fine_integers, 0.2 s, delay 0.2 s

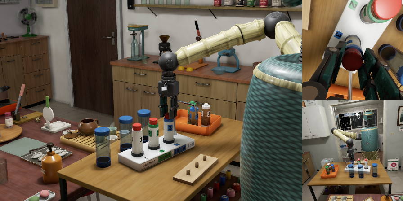R 732 -117 1069, 0 0 -100, 95 30 0, 34. Base. Camera -454 936 1616, 74 -60 -29, -63 -78 -1
73229,-11665,106949,18541,25350,-8,3400,0,0,0

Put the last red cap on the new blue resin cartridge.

73168,-11695,107029,18567,25392,-24,5319,-5,0,-2
